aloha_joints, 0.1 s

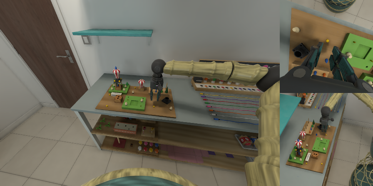R joints 108 41 78 113 103 85 -103, 667 -102 98, 0 0 -100, 13 99 0, 32. Torso joints 514. Camera 137 0 555, 78 1 -62, 1 -100 0
[1.883, 0.720, 1.367, 1.967, 1.792, 1.489, -1.800, 0.28, 0.514]

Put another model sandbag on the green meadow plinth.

[1.898, 0.809, 1.351, 2.018, 1.789, 1.500, -1.837, 0.28, 0.514]
